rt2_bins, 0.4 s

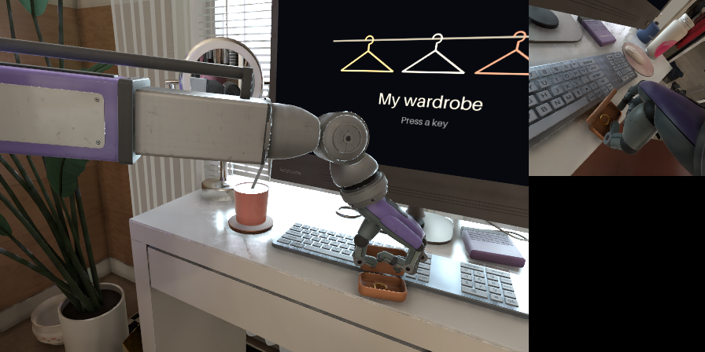R -53 -695 39, 4 10 -99, -37 -92 -11, 9, tips 17 28 104, 18 67 106, 6 37 87, -9 32 78, -18 32 70. Camera -445 -394 335, 92 -25 -30, -26 -97 2

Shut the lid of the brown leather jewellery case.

0 130 125 139 133 144 124 181 126 118 132 127 139 130 128 128 128 128 128 128 128 128 128
